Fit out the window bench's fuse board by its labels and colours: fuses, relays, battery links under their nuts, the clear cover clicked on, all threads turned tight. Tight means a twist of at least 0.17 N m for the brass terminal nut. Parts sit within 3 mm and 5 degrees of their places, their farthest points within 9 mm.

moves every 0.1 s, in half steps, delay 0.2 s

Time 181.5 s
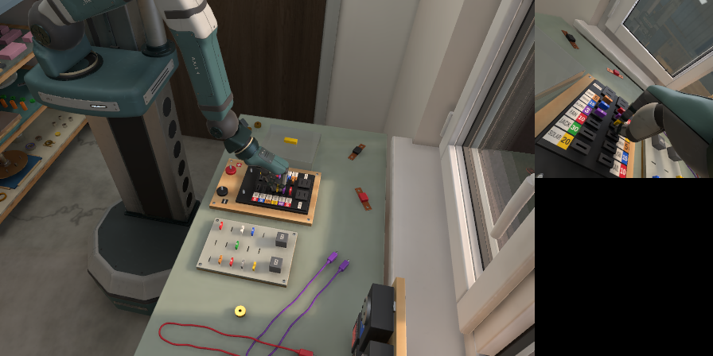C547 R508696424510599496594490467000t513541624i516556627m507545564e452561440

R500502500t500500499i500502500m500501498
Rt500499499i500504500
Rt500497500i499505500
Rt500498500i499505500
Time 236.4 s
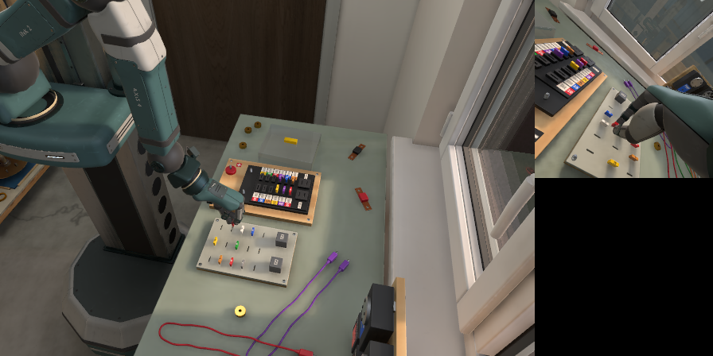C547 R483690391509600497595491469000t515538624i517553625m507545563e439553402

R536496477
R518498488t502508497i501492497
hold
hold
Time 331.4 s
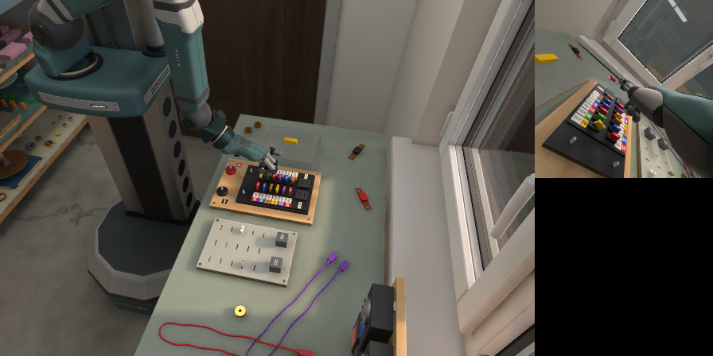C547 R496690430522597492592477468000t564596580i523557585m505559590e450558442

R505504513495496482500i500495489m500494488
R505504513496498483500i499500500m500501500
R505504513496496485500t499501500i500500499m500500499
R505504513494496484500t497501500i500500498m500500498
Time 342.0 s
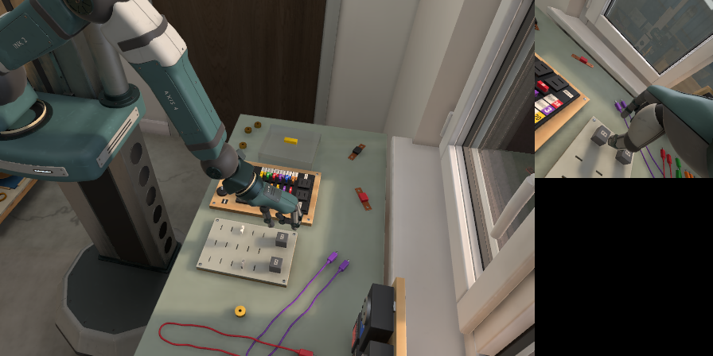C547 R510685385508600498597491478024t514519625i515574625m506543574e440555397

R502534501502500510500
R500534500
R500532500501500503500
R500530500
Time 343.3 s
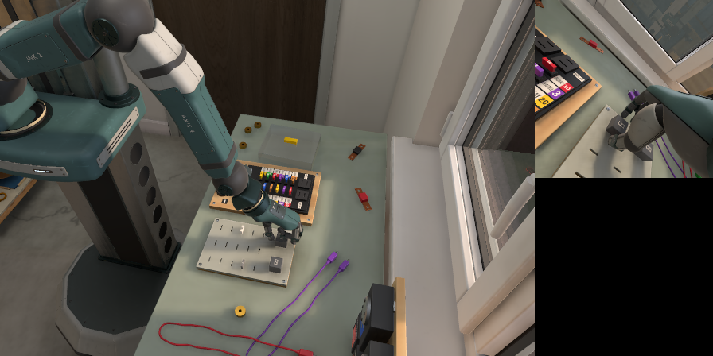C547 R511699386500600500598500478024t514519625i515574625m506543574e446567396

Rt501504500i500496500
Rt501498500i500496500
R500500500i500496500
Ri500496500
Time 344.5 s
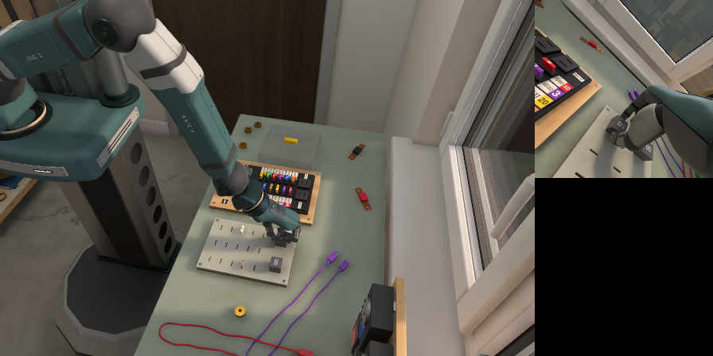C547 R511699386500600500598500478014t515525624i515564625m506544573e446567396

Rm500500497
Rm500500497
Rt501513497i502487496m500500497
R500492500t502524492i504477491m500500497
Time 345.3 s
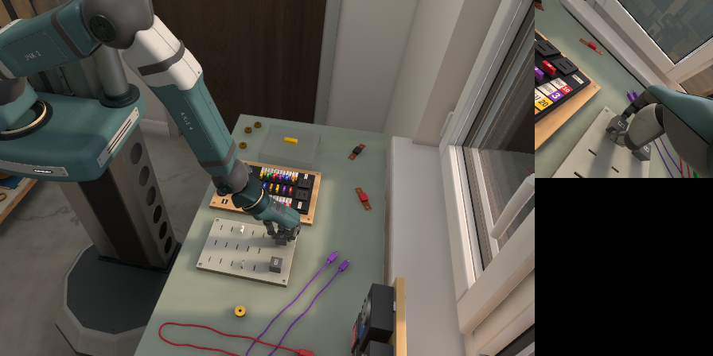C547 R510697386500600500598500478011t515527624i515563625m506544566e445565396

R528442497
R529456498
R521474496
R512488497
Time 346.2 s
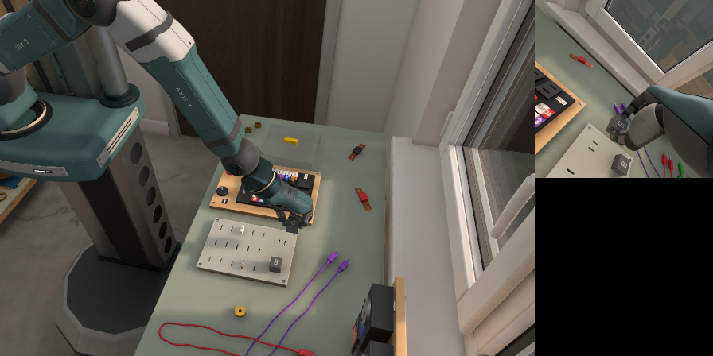C547 R517683385500600500598500478012t515527624i516563625m506545563e440557397

B472500500
B458500500
B448500501
B442500501
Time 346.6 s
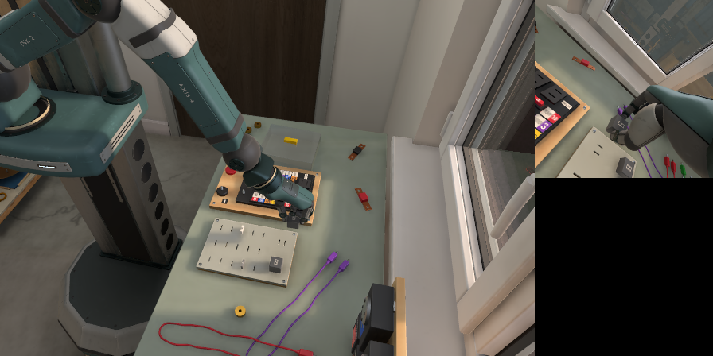C547 R518683390500600501598500478012t515527624i516563625m506545563e442557403

Rt505534486 B441500501
B443500500
B450500500
B461500500
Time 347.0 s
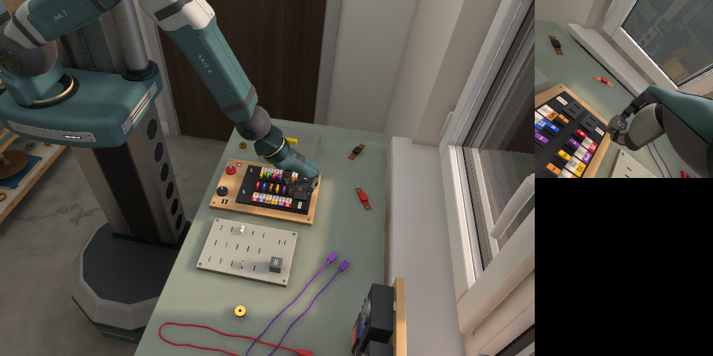C547 R523683414500600500598500478012t515527624i516563625m506545563e447557426

B475500501
B490500500
hold
hold
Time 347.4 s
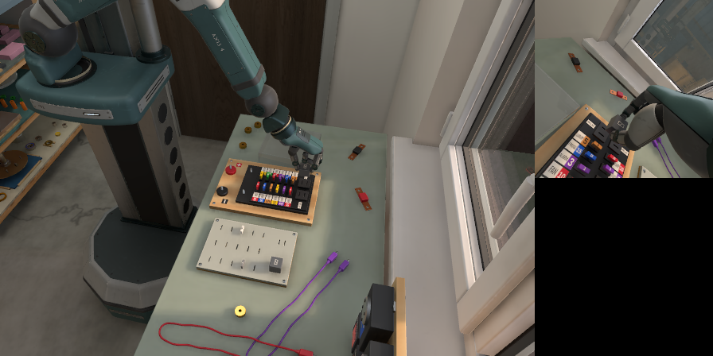C547 R527683431500600500598500478012t515527624i516563625m506545563e451557443

R499500502
hold
hold
hold
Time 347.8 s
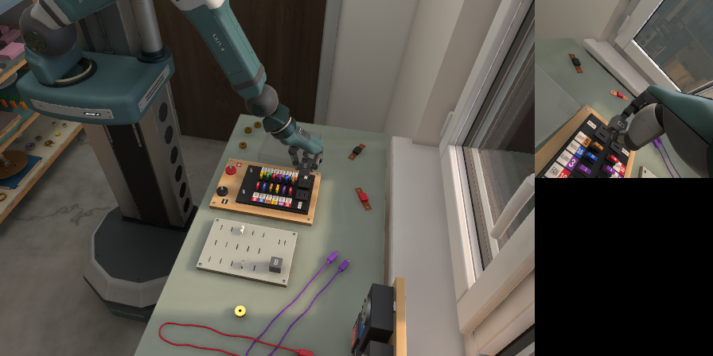C547 R527683431500600500598500478012t515527624i516563625m506545563e451557444

R500508500t506534486i505468485
R501518498502502501500
R502530496502504501500
R503534497502504501500
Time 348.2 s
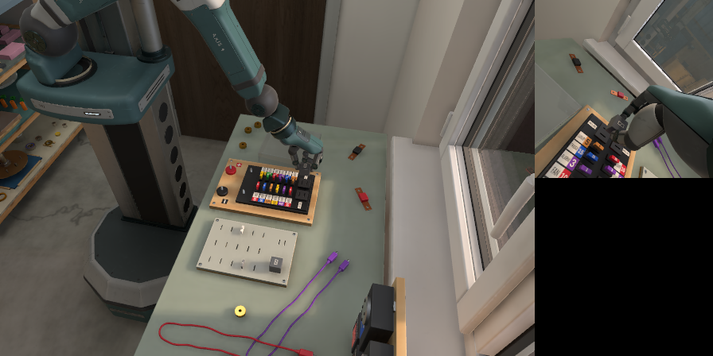C547 R527684431500600500598500478012t516527624i516563625m506545563e451557444

R503528499502502501500
R500518500
R500508500
hold
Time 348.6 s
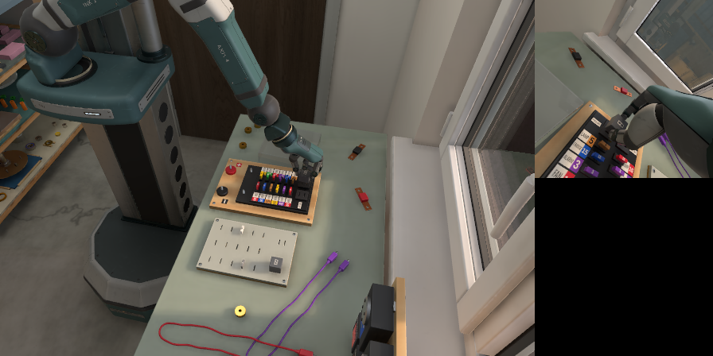C547 R527690431499600502597502476012t518527624i516563625m506545563e454562443

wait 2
R498498499t502534486
hold
R499500497
hold
R500500500
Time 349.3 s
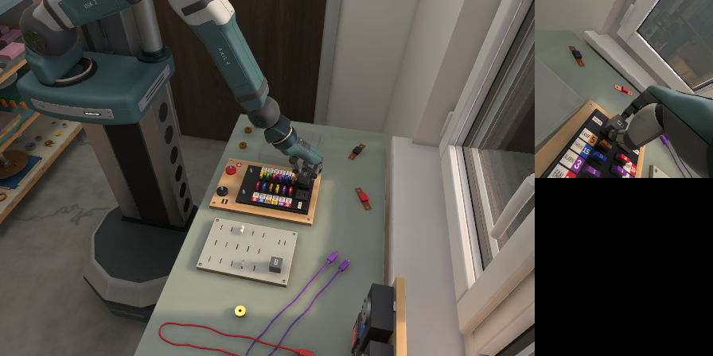C547 R527691430499600502597502476012t518527624i516563625m506545563e454563443

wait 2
R500502500t501534486
R500504500
R500506500
R498508499
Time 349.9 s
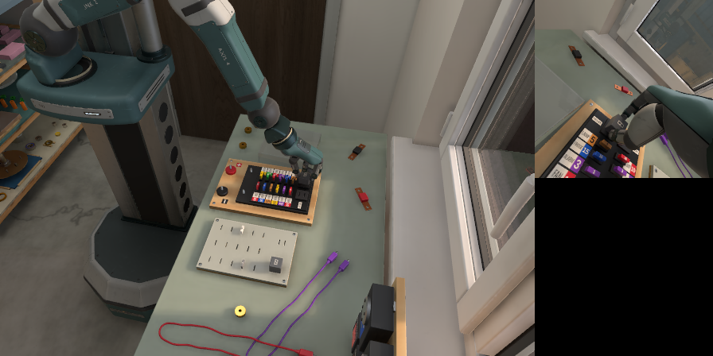C547 R527692430499600502597502476012t518527624i516563625m506545563e454563442

hold
hold
hold
R497510503
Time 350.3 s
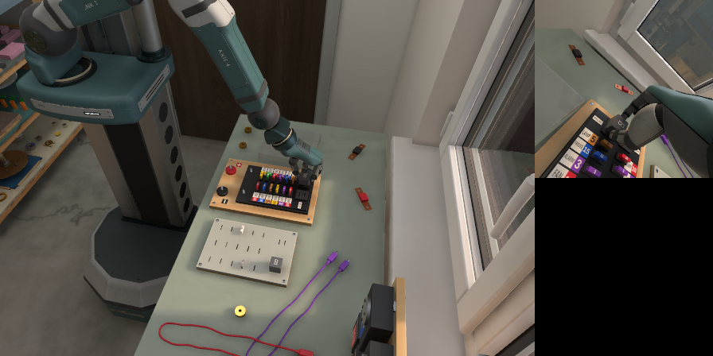C547 R527692430499600502597501476012t517527624i516563625m506545563e455564442

R494514504
R492518503
R490522502
R488526501
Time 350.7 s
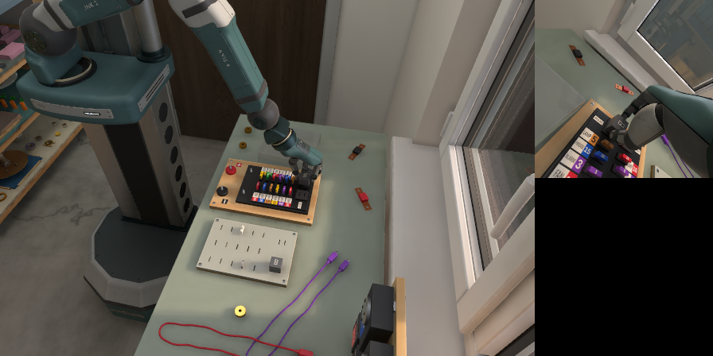C547 R527693431499600502597501476011t516528624i515564625m506545563e455564443

R488530503
hold
hold
R493518501
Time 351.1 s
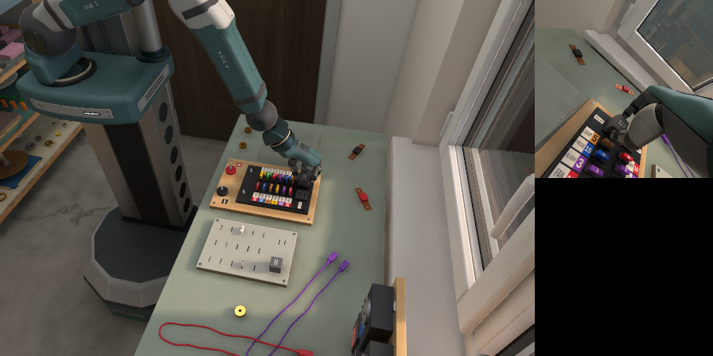C547 R527693430501600502597500476011t515528624i515564625m506545563e455565442

R496512500
R496510500
hold
hold
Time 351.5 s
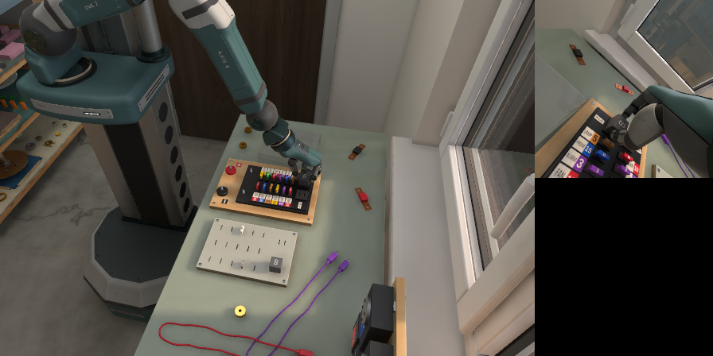C547 R527693431500600502597500476011t515528624i515564625m506545563e455564442

R497506501t502517495i503482494
R502502501t500499500i500499500
Rt500498500i500502500
R499502502t500497500i500504500
R500496500t500496500i500506500m500500502
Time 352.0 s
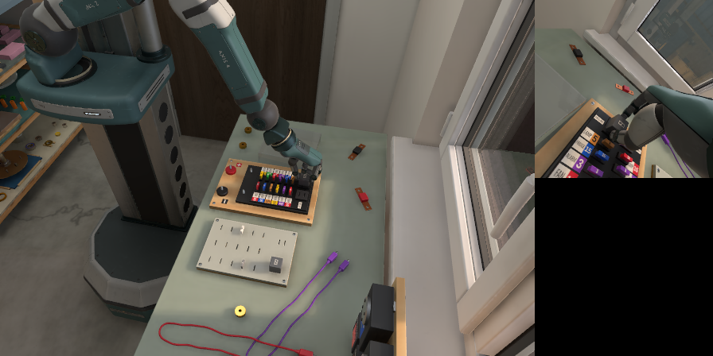C547 R527693431499600502597501476013t516527624i515565625m506545563e455564443

R503490499t500495500i500506500m500500506
R503482499t500497500i500503500
R502478501t500499500m500500506
R499478502m500499505
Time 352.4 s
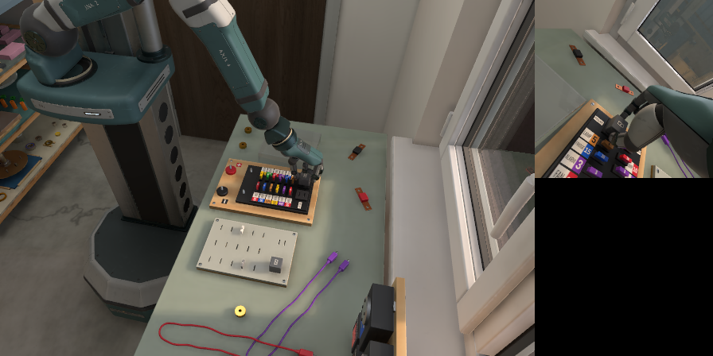C547 R527692431499600502597502476020t515523624i515571625m506545565e455564443

R500480500m500499505
R500486500
hold
hold
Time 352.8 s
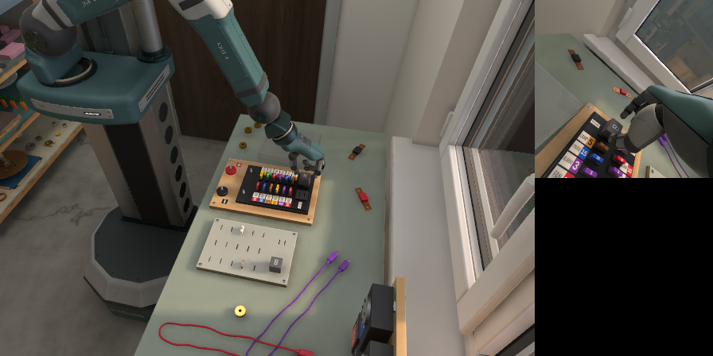C547 R528688431499600502597502476021t515521624i515572625m506544573e453560443

hold
Rt500504500i500496500
hold
Ri500496500
Rt500503500i500496500
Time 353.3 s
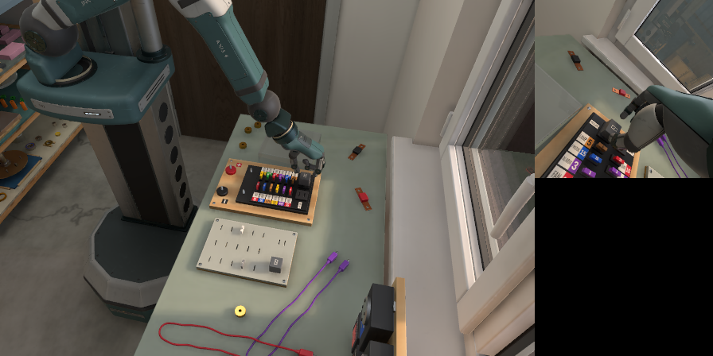C547 R527687431499600502597502476018t515523624i515570625m506543574e453560443

Ri500496500
Rt500503500i500496500
Ri500496500
Rt500503500i500496500
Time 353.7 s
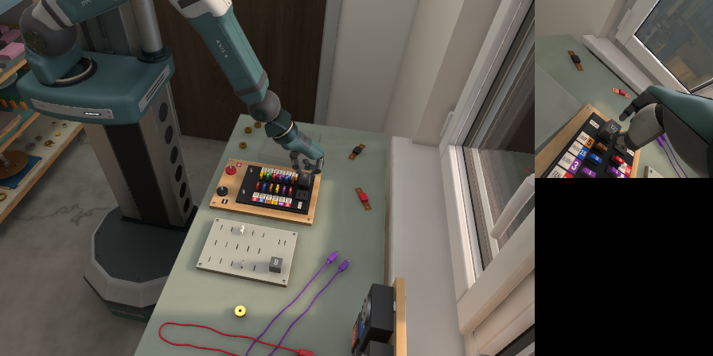C547 R527687431499600502597502476013t515527624i516566625m506543574e453560443

Ri500496500
Rt499498500i500495500
Ri500495500
Ri501495500
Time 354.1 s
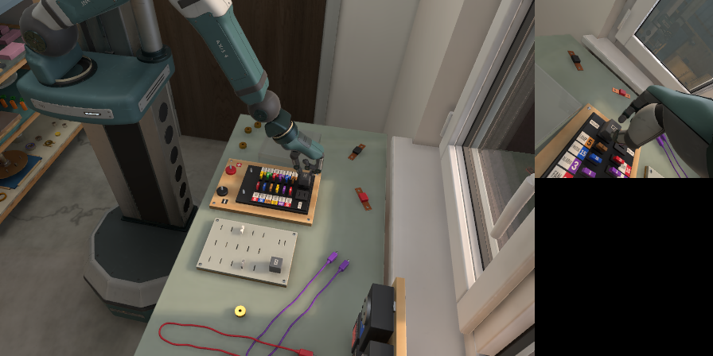C547 R527687431499600502597502476008t516529624i516561625m506543574e453560443

Ri501495500
Ri500495500
Ri500495500
Rt500504500i500497499
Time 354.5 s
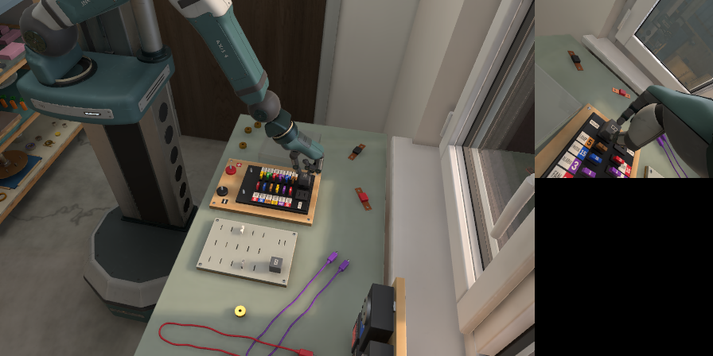C547 R527687431499600502597502476008t515526624i516555626m506543574e453560443

Ri500497499
Rt500505501i500499500
Rt500505500
Rt500505500
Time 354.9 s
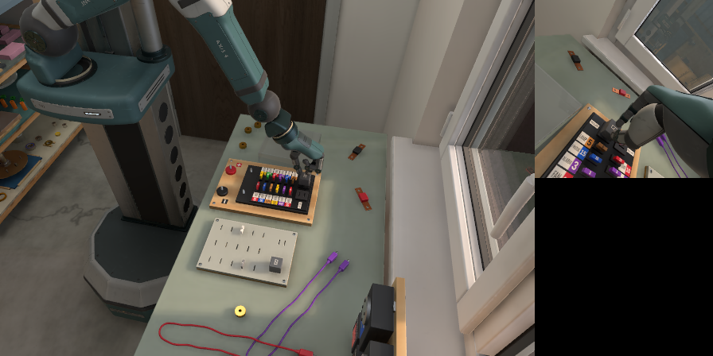C547 R527687431499600502597502476002t515530624i517551625m506543574e453560443

Rt500506500
Rt500505500
Rt500505500
Rt500505500
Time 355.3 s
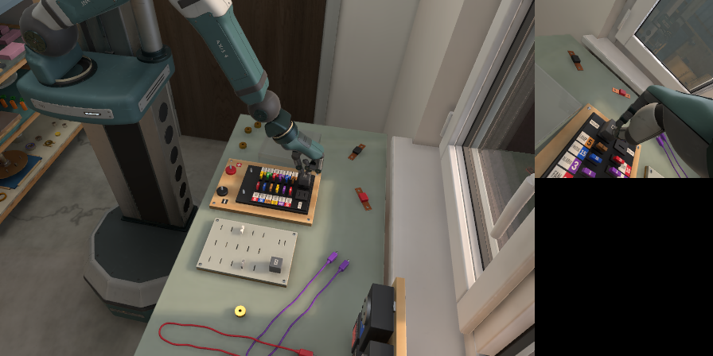C547 R527687431499600502597502476000t515535624i517551625m506543574e453560443

Rt500505500
Rt500503500i500498500
Rt501505498i501495498m500500499
Rm500500497
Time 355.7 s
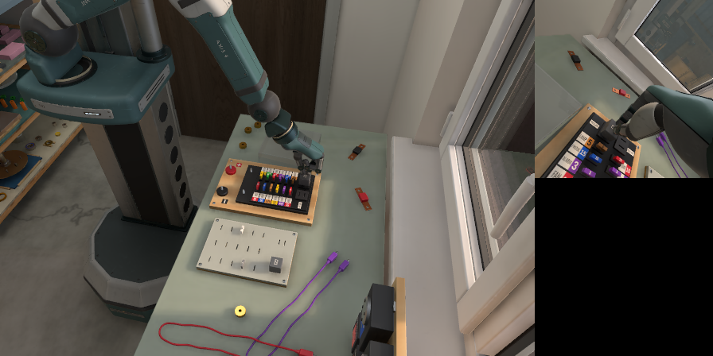C547 R527687431499600502597502476000t515539625i517552626m506543574e453560443

hold
Rm500500497
Rt500504499m500500497
R497498501
Rm500500498
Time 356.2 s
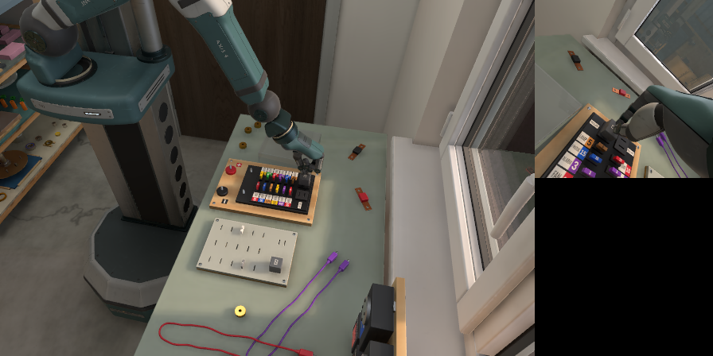C547 R527687431499600502597502476000t515540624i517551625m506544571e453560443

hold
Ri501496499
Rt501503499
hold
R498502499t500503499i500496499
R498510499
